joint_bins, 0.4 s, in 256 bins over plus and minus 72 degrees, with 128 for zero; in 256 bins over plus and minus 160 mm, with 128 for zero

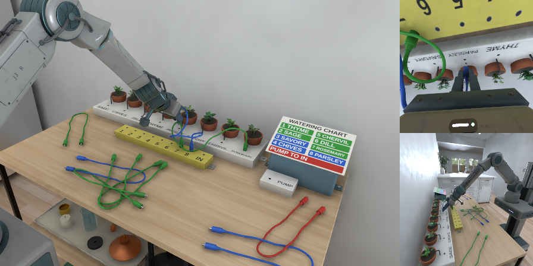R joints -4 49 -7 91 -44 -3 51, 777 -18 84, 67 -4 -74, 8 100 1, 13. Torso joints 427. Base. Camera -76 -588 625, 75 42 -51, 51 -86 4

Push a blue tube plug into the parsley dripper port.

126 130 125 127 129 126 128 1 128 128 128 128
